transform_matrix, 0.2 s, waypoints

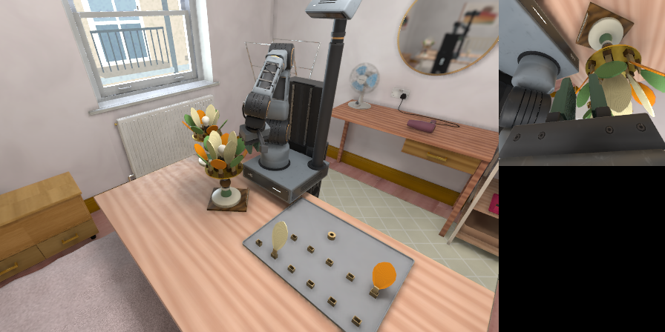R 291 83 1136, -15 -27 -95, 95 -31 -6, 22. Base. Camera 859 657 1573, -58 -61 -54, -72 70 -1
matrix: 0.275 0.950 -0.147 0.291 0.912 -0.306 -0.274 0.083 -0.305 -0.059 -0.951 1.136; gripper: 0.022
base: 0.000 0.000 0.000

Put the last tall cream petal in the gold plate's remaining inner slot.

matrix: 0.229 0.971 -0.061 0.304 0.944 -0.237 -0.229 0.128 -0.236 -0.005 -0.972 1.109
